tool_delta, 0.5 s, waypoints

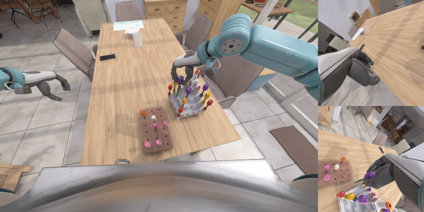R 90 322 335, 1 100 0, -80 1 60, 20, tips 16 29 125, 21 64 125, 4 64 126. L -414 353 292, 0 100 0, -7 0 -100, 41, tips 15 -19 124, 21 -75 126, 4 -75 125. Base. Head -2 57. Camera 672, 0 84 54, 100 0 0

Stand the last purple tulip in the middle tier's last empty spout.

R415533494500500559485t500512497i500492499m500495498 L500500500500500500501t500500500i500499500m500499500 B500500500
